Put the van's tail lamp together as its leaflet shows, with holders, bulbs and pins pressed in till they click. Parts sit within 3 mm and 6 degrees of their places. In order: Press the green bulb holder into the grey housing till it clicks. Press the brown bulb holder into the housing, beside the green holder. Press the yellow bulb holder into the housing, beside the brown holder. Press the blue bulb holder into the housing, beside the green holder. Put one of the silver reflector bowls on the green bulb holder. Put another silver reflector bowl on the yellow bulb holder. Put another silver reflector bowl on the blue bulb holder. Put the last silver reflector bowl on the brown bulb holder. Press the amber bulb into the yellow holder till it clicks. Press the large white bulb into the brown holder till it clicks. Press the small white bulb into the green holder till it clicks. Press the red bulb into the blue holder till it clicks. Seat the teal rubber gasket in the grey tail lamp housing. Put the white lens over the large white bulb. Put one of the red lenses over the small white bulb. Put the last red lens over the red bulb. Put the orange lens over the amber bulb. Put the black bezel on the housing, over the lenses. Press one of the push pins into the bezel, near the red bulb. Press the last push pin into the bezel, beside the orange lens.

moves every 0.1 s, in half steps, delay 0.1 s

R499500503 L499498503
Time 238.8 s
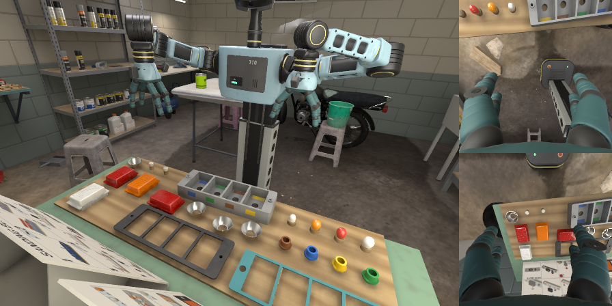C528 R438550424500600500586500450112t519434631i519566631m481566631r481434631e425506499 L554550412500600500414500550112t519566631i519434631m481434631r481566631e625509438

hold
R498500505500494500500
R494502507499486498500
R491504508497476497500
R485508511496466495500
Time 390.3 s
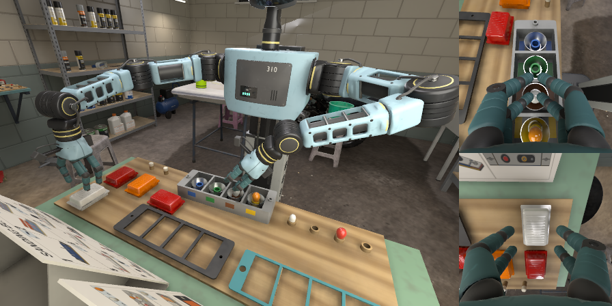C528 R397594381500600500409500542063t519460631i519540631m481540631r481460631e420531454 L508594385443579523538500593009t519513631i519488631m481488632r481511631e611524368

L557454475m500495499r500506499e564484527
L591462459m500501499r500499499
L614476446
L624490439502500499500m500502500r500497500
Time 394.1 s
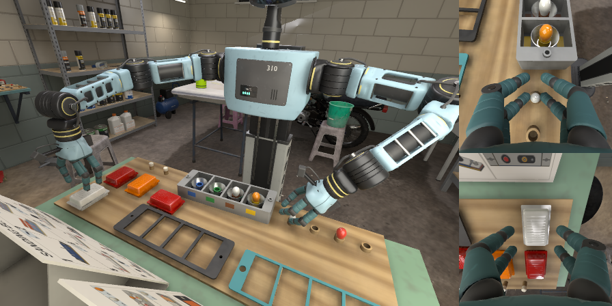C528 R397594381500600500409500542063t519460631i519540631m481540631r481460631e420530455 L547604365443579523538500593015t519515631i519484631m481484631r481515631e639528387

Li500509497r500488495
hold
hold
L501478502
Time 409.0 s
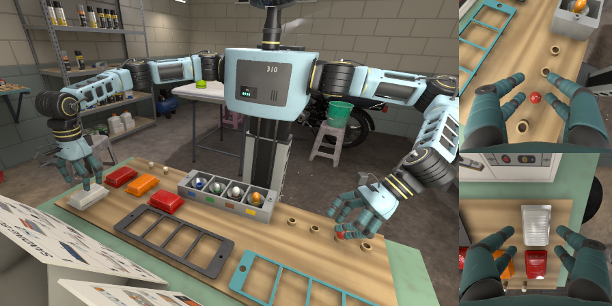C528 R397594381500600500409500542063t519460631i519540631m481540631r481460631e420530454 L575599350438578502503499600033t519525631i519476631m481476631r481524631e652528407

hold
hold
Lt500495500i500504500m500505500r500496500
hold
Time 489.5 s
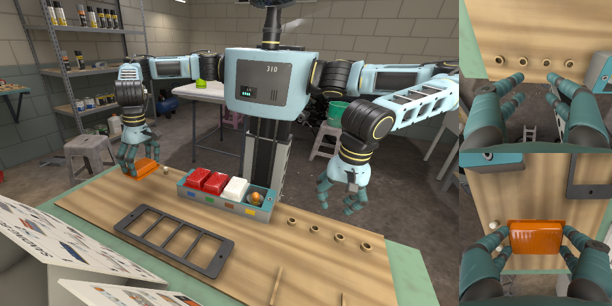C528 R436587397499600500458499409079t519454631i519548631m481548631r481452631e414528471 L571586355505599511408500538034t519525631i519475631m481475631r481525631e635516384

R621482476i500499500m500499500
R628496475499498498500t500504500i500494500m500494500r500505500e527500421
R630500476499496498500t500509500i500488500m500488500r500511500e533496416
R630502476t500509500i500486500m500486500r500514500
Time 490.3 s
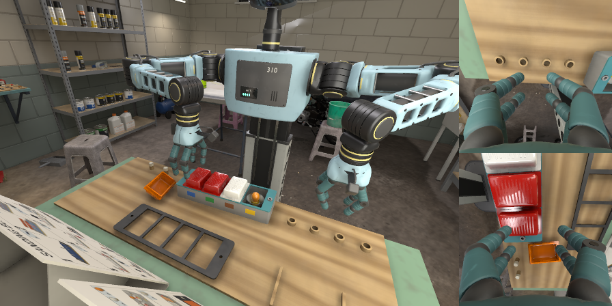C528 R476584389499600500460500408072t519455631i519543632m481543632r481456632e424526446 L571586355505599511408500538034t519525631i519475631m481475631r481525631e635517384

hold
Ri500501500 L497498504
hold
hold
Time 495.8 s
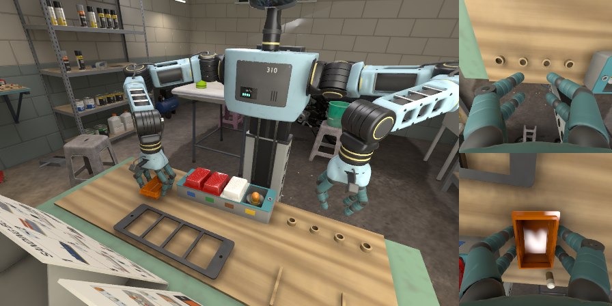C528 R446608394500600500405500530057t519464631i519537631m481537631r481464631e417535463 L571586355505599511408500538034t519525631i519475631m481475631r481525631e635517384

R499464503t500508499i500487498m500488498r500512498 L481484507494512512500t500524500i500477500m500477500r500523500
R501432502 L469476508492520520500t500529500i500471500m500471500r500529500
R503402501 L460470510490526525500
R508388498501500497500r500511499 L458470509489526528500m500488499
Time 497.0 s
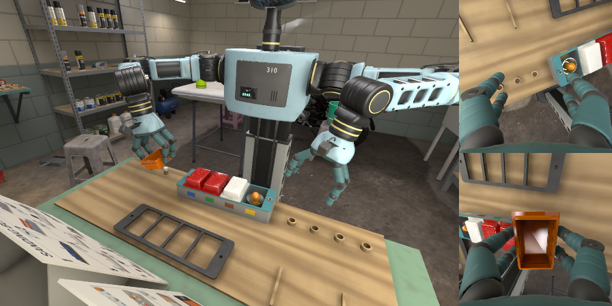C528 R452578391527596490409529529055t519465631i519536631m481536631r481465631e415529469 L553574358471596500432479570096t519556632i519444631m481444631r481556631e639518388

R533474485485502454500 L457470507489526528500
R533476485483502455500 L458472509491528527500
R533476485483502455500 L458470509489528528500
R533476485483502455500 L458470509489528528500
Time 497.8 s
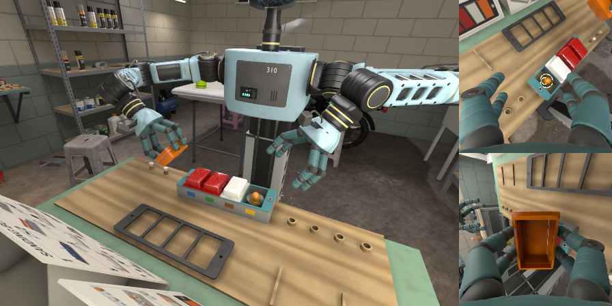C528 R464570385568569475434572521055t519465631i519536631m481536631r481465631e414534474 L538564360445583502463474589096t519556632i519444631m481444631r481556631e640519388

R534476484485502454500 L457470507489526528500e491492491
R534476484483502455500 L457470507489526528500
R534478484483502455500 L457470507489528528500
R534478484483502455500 L458472509489528528500
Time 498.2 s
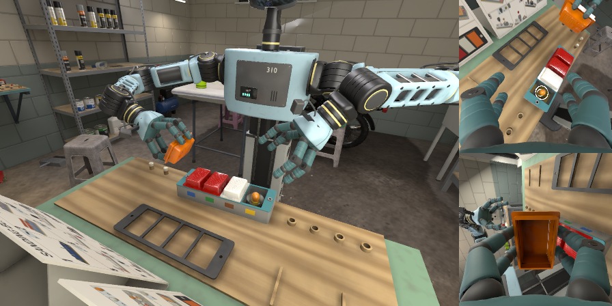C528 R470565381583546470456589514055t519465631i519536631m481536631r481465631e415539474 L530560361433574506481475595096t519556632i519444631m481444631r481556631e638518386

R536478483483502455500 L457472507489526528500
R537478485483502455500 L457472507489526528500
R537476485483502455500 L457470507489526528500
R537476485485502454500 L455470508489526528500
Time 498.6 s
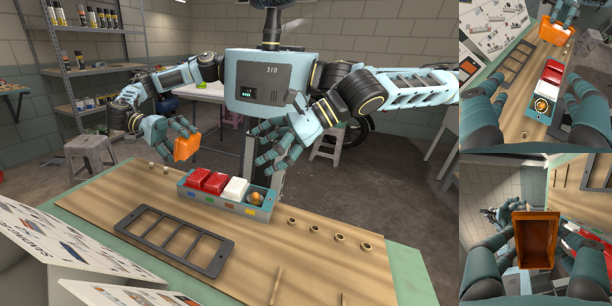C528 R476561378592517465483599504055t519465631i519536631m481536631r481465631e417546473 L522554362423562514503481598096t519556632i519444631m481444631r481556631e635517383

R536476483485500454500 L455472508491526527500
R538478482485502454500e531554476 L455472508491526527500
R539478484483502455500e535554472 L457470507489526528500
R537478485484502457500 L459472506489526528500
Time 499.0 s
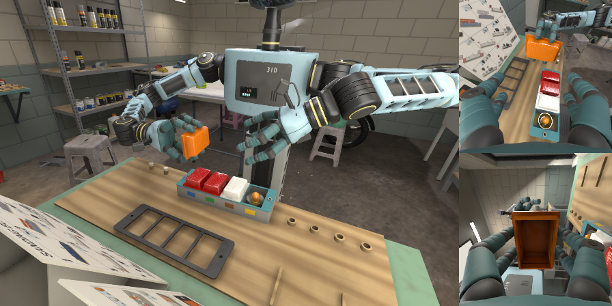C528 R483556374593489465510599495055t519465631i519536631m481536631r481465631e421555470 L514549363417552523520489597096t519556632i519444631m481444631r481556631e630518379

R535478485485502459500 L461474505490524525500
R528484489488502466500 L468480507492520520500
R517490494 L480486505
hold
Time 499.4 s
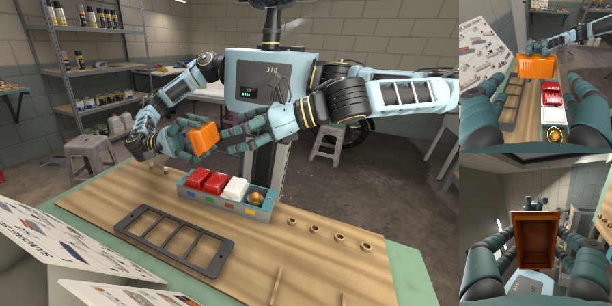C528 R488552372587465466533594487055t519465631i519536631m481536631r481465631e428563466 L507545364415541532535498594096t519556632i519444631m481444631r481556631e625520375

hold
hold
hold
hold
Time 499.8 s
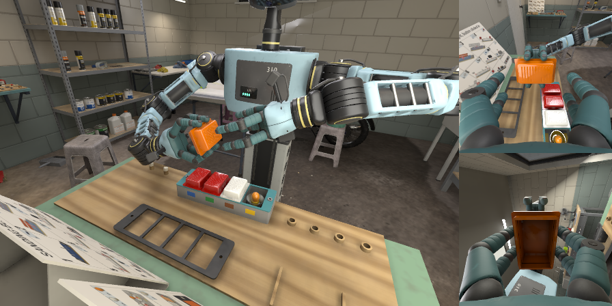C528 R489551371585461466536592485055t519465631i519536631m481536631r481465631e429565465 L506544364415540534537500593096t519556632i519444631m481444631r481556631e624521375

hold
L481508511t500499500i500503500m500503500r500497500
L460518519t500495500i500509501m500509501r500491501
L443526525t500499500i500503500m500503500r500497500e456496477
L438528527i500498500m500498500r500502500
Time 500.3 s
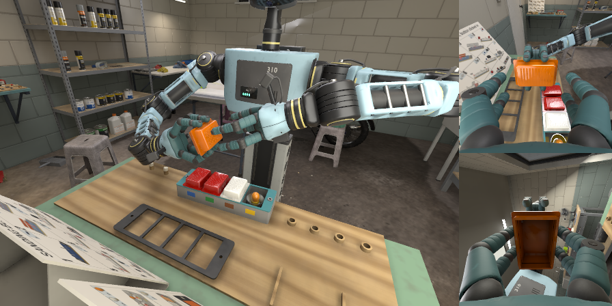C528 R489551371585461466536592486055t519465631i519536631m481536631r481465631e429565465 L502546366415540534537500593088t519553632i519449632m481449632r481551632e622521374

L448524525
L461516521
L479508512
hold
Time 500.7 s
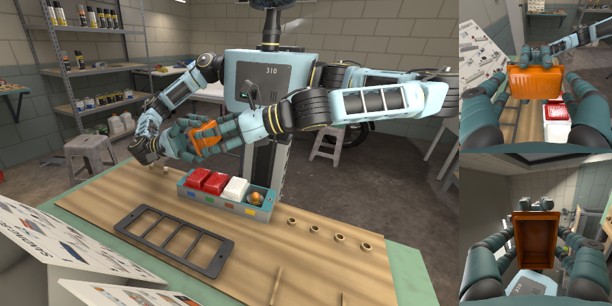C528 R489551371585461466536592486055t519465631i519536631m481536631r481465631e429565465 L494550369415540534537500593093t519555632i519446632m481446632r481554632e615521370

hold
hold
Lt500496499i500503499m500504499r500496499
Lt500491499r500492499
Lt500496500i500504500m500504500r500496500
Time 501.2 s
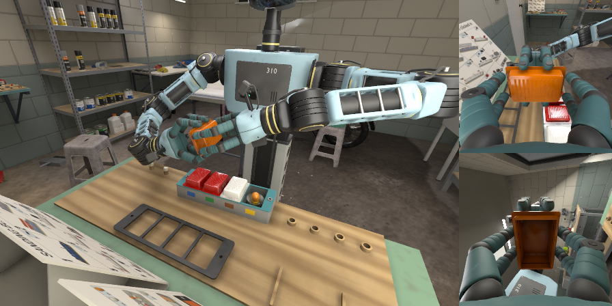C528 R489551371585461466536592486055t519465631i519536631m481536631r481465631e429565465 L493550369415540534537500593091t519554631i519446631m481446631r481554631e614521370

Lt500496500i500505500m500505500r500495500
Li500502500m500502500r500498500
Lt500494501i500507501m500507501r500492501
Lt500491501i500511501m500511501r500488501
Lt500490500i500513500m500514500r500485500
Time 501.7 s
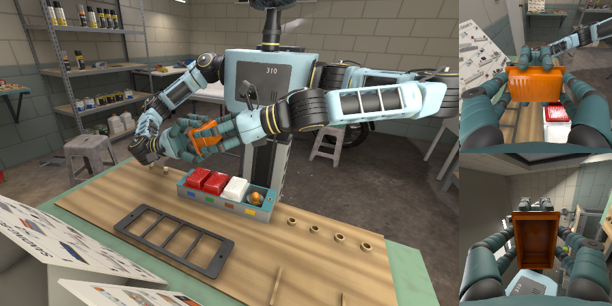C528 R489551371585461466536592486055t519465631i519536631m481536631r481465631e429565465 L493550370415540534537500593078t519546631i519452631m481452631r481547631e614521370

Li500512500m500513500
hold
Lt500492500i500511500m500511500r500488500
Lt500494500i500509500m500509500r500490500
Li500507500m500508500r500492500
Lt500495500m500507500r500493500
Li500506500m500506500
Rt500504500i500494500m500494500r500506500 Lt500496500i500505500r500494500
Rt500501500i500499500m500499500r500500499 Lm500505500
Rt500498500i500502500m500502500r500498500 Li500504501
Rt500496500i500504500m500504500r500496500 Lm500504501
Rt500490500i500509500m500509500r500491500 Lr500495501
Rr500491500 Lt500497501
Ri500505500m500505500r500494500 Lm500506500
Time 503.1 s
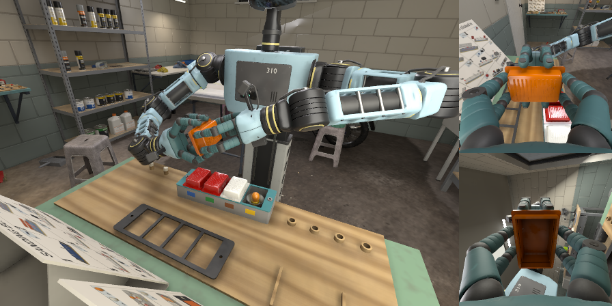C528 R489551371585461466536592486065t519460631i519541631m481541631r481460631e429565465 L493550369415540534537500593078t519546631i519451631m481452631r481546631e614521370

Lt500496500i500508500m500508500r500493500
Lt500492500i500512500m500512500r500488500
Li500513501m500513501r500487500
Lm500513500
Li500511500m500511500r500489500
Lt500493500i500510500r500490500
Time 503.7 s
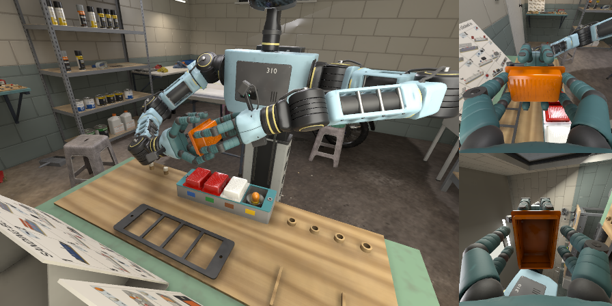C528 R489551371585461466536592486076t519454631i519546631m481546631r481455631e429565465 L493550370415540534537500593077t519546631i519452632m481453631r481546632e614521370

Lm500510500
L504498503i500511500m500511500r500489500
L518490496t500492500i500512500m500512500r500488500
L539482488
L564476481499500498500
L578478478497500495500
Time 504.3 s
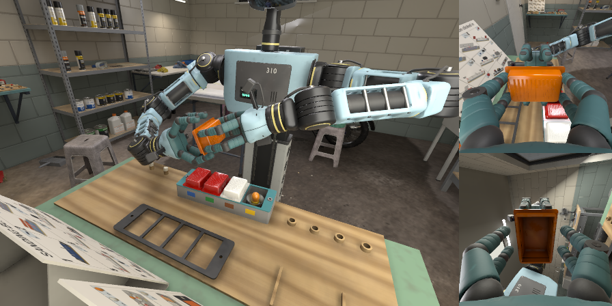C528 R489551371585461466536592486076t519454631i519546631m481546631r481455631e429565465 L496548368415540534537500593077t519545631i519453631m481453631r481546632e616521371

L569492487494500483500
R499500503t500495500i500505500m500506500r500494500 L551510500489500472500t500493500i500510500m500511500r500489500
R483510506498498501500t500483500i500517500m500518500r500482500 L533526513485502465500e503464505
R469518508497498504500t500483501i500519500m500519500r500481500 L524536517486500460500e494460501
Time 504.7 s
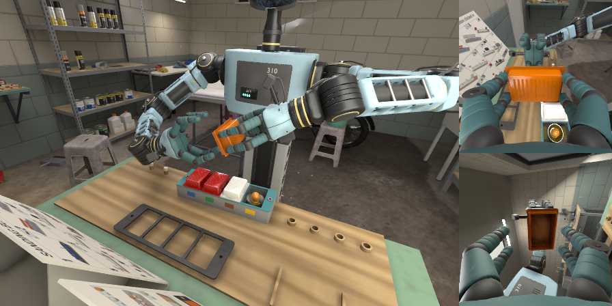C528 R489551371586461466536592486078t519453631i519547631m481547631r481453631e429565465 L507547366418547532537500593077t519545631i519452631m481453631r481546632e624519375

R465522506494492516500 L523540520486500460500t500494500m500510500r500490500
R473518499489486528500t500494500 L523540520485500459500r500491500
R481516493485482538500 L523540520484500461500i500509501
R486516489484480541500i500501500m500501500r500499500 L522540518484500461500
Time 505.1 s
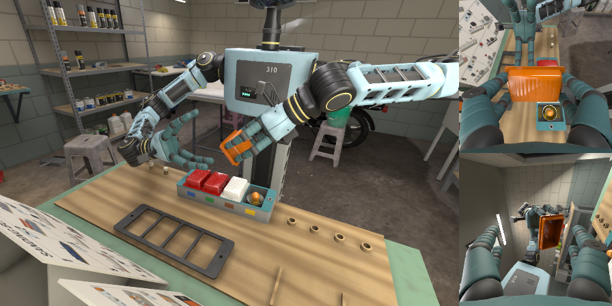C528 R484555372591468472528594483112t519435631i519565631m481565631r481435631e428563464 L512555369433569527537500593077t519545631i519452631m481453631r481546632e623513375

R485518487485480543500 L523540520484500461500
R485516487485480543500 L523540520483500459500
R487516486483480543500 L521540521483500459500e461460492
R488516488483480543500 L521542521483500459500e456460492
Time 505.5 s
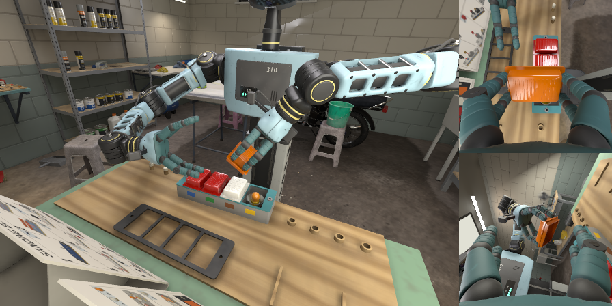C528 R481559369598489485507597476112t519434631i519566631m481566631r481434631e428557455 L516563372450584520537500593077t519545631i519452632m481453631r481546632e619508374

R488518488485480543500 L523540520486500460500e450462493
R488518488485480543500 L523540520486500460500
R489518485485480543500 L523540520484500461500
R490518487483480543500 L521542521484500461500
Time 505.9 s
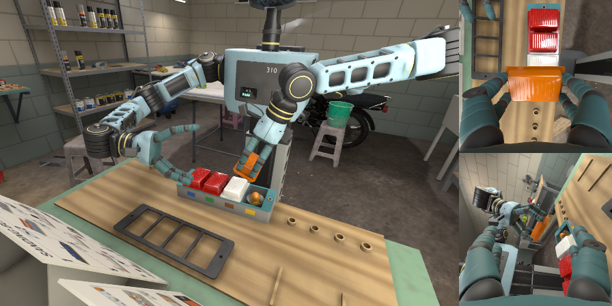C528 R479563367599512497487593467112t519434631i519566631m481566631r481434631e430551447 L520570375471595512537500593077t519545631i519452632m481453631r481546632e612502373

R490516487483480543500 L521542521484500461500
R488516488483480543500 L520544519485500463500
R488516488482480542500 L517550516487500468500
R490518487482480542500 L513556514492500477500
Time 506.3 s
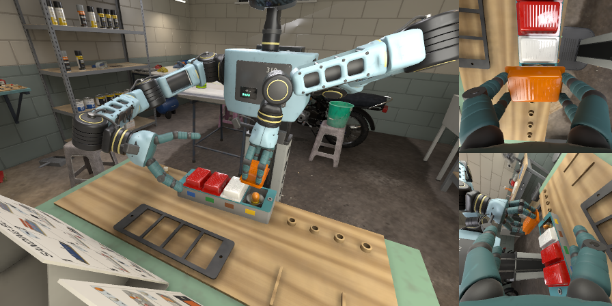C528 R477567365593536506470584455112t519434631i519566631m481566631r481434631e433544439 L524578378492600503537500593077t519545631i519452632m481453631r481546632e601497372

R490518487483480543500 L509552509494500487500e458506491
R492518488483480543500 L507544506e472508493
R492516488483480543500 L504526503
R492518488485480543500
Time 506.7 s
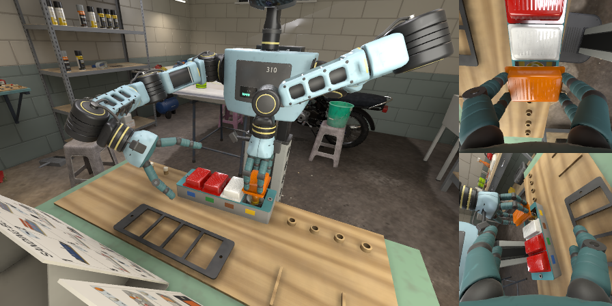C528 R475570362581558512457570443112t519434631i519566631m481566631r481434631e437537433 L525586379500600500537500593077t519545631i519452632m481453631r481546632e593497370

R490518489485480543500 L501502502
R490518489483480543500
R490518489482480542500
R490518489482480542500
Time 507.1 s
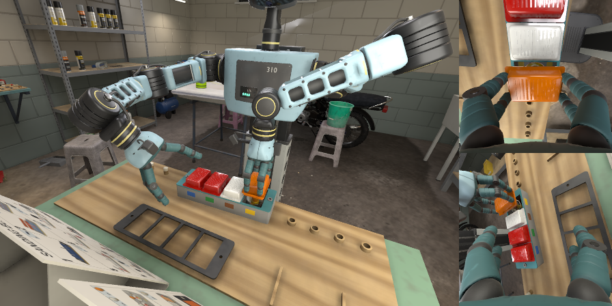C528 R472574360562577514450553432112t519434631i519566631m481566631r481434631e440532430 L525587379500600500537500593077t519545631i519452632m481453631r481546632e593498370

R491520491482480542500
R491518491483480543500
R491518491483480543500
R490518489483480543500
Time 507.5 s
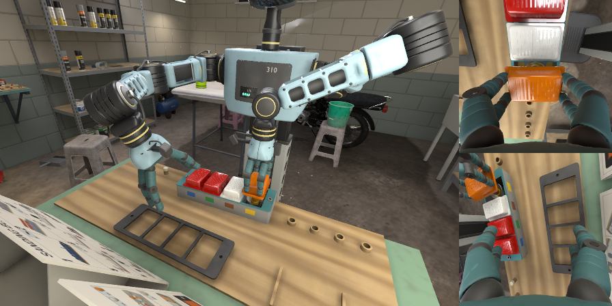C528 R470578358540591512448533422112t519434631i519566631m481566631r481434631e441529428 L525587379500600500537500593077t519545631i519452632m481453631r481546632e593498370

R492520488484480541500
R493520490484480541500
R495522489484480541500
R497526488483480539500
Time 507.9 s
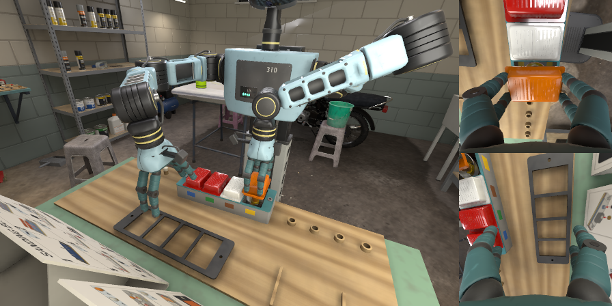C528 R468581356519598507451516414112t519434631i519566631m481566631r481434631e442526427 L525587379500600500537500593077t519545631i519452632m481453631r481546632e593498370

R504542476487486528500
R510558464493492517500
R512558465
R511546472 L501500502
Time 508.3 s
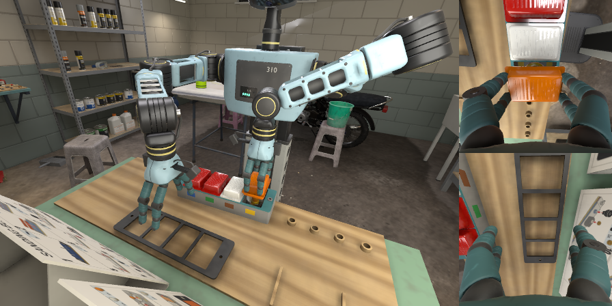C528 R468589351500600501458501409112t519434631i519566631m481566631r481434631e446527425 L525587379500600499537500593077t519545631i519452632m481453631r481546632e593498370

R508528485
hold
hold
hold
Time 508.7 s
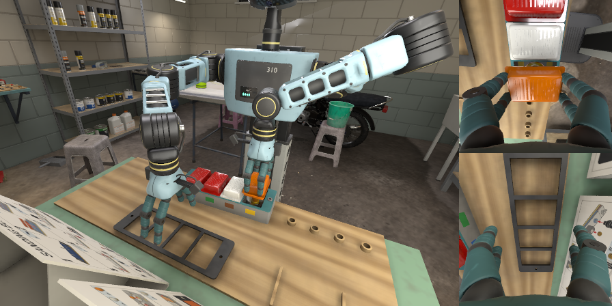C528 R470594348500600500458500409112t519434631i519566631m481566631r481434631e452530422 L525587379500600500537500593077t519545631i519452632m481453631r481546632e593498370

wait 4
R498498505
hold
hold
hold
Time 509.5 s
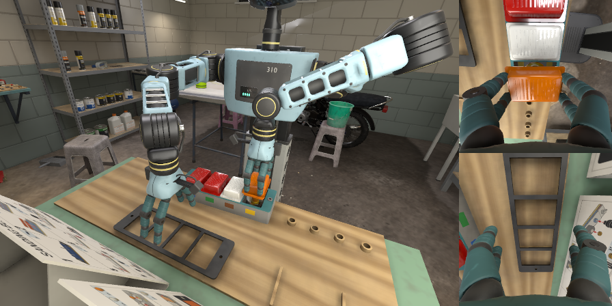C528 R469594348500600500458500409112t519434631i519566631m481566631r481434631e452530422 L525587379500600500537500593077t519545631i519452632m481453631r481546632e593498370

hold
L501516502506502504500
L500532500512502507500
L500538500515502508500
L502532499512500507500
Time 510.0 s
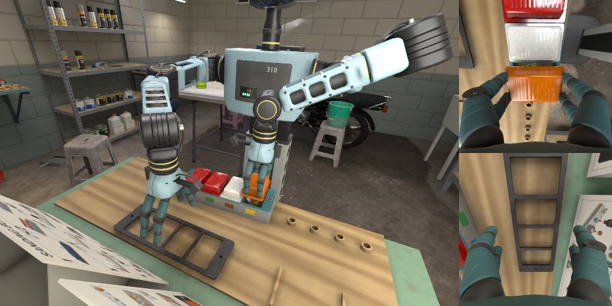C528 R469594348500600500458500409112t519434631i519566631m481566631r481434631e452530422 L525590379498600503537498593077t519545631i519452632m481453631r481546632e594500369

L502520499507500506500
L502512499
L503506496
L503504496498500501500
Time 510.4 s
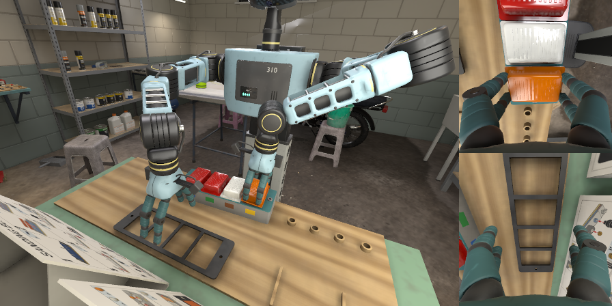C528 R469594348500600500458500409112t519434631i519566631m481566631r481434631e452530422 L525594378495600508538494592077t519545631i519452632m481453631r481546632e595504368

L502504499491500495500
L500506504484500490500
L496510506484500490500
L497510508
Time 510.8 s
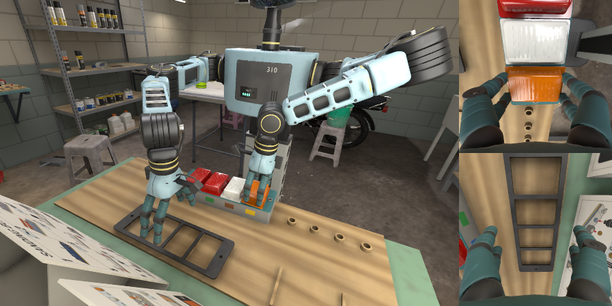C528 R469594348500600500458500409112t519434631i519566631m481566631r481434631e452530422 L525595378497600505538497593077t519546631i519452632m481453631r481546631e594503368

hold
L500504504497500499500
hold
hold
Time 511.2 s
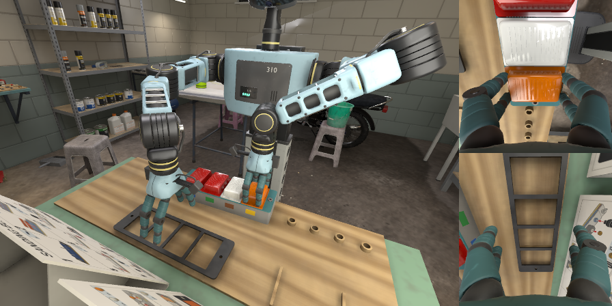C528 R469594348500600500458500409112t519434631i519566631m481566631r481434631e452530422 L525596378500600500538500593077t519545631i519452632m481453631r481546631e590502368

hold
L501498502
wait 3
L499500503t500495500i500508500m500508501r500493500
Lt500498500i500503500m500503500r500497500
Lt500501500i500499500m500499500r500501500
Lt500503500i500497500m500497500r500503500
Lt500505500i500495500m500496500r500505500
Lt500507500i500494500m500495500r500506500
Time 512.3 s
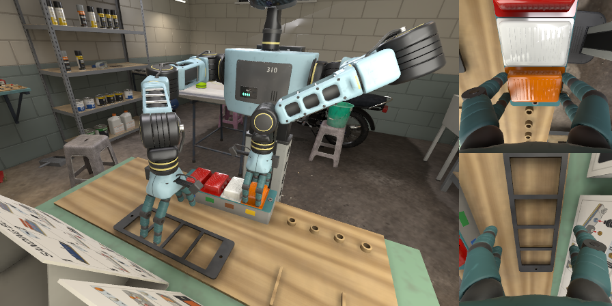C528 R469594348500600500458500409112t519434631i519566631m481566631r481434631e452530422 L525596378500600500538500593081t519547631i519450631m481451631r481547631e590502368

Lt500505500i500497500m500497500r500504500
Li500500499
Li500501500
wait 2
R501514502 L501476502
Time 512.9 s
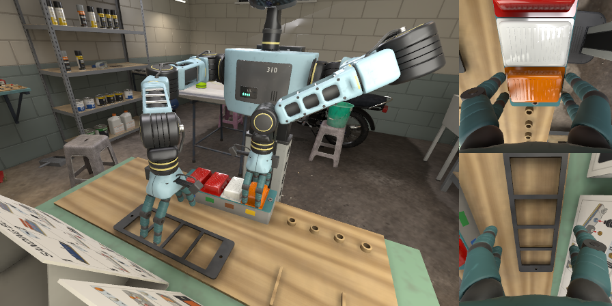C528 R469594348500600500458500409112t519434631i519566631m481566631r481434631e452530422 L525596378500600500538500593090t519553631i519447631m481447631r481552631e590502368

R501532502 L508454498t500494500i500505500m500506500r500495500
R502550504 L535442485t500488500i500511500m500512500r500489500
R500560504 L567444468t500488500i500511500r500489500
R502556504 L598460454t500488500i500511500m500511500r500489500e622520519
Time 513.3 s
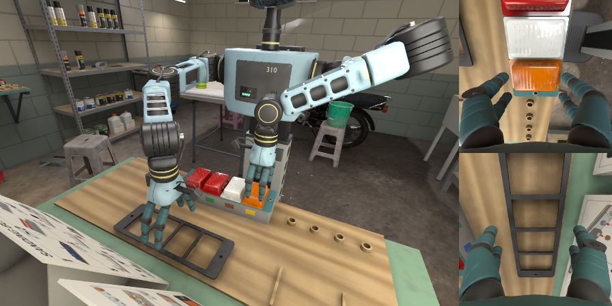C528 R469600348500600500458500409112t519434631i519566631m481566631r481434631e453532422 L528590377500600499537501593076t519545631i519453632m481454631r481546632e594500369

R501546502 L614474446t500488500i500511500m500511500r500489500e640550524
R501534502 L623484442t500488500i500511500m500512500r500489500e639562536
R501526502t500505500i500495500m500495500r500505500 L626488438t500489500i500512500m500512500r500488500e629566547
L626490438t500495500i500511500m500506500r500494500e616562558
